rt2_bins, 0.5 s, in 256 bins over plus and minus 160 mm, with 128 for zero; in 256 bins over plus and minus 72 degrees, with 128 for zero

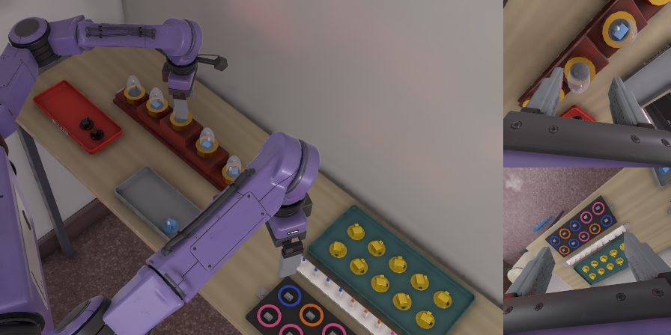R 519 -212 416, 0 0 -100, 0 100 0, 94. L 526 350 166, 1 0 -100, -48 -88 0, 62. Base. Camera 260 -685 1323, 24 55 -80, 94 -35 5

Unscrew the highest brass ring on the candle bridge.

0 128 128 128 128 128 128 0 125 135 83 128 128 127 86 128 128 128
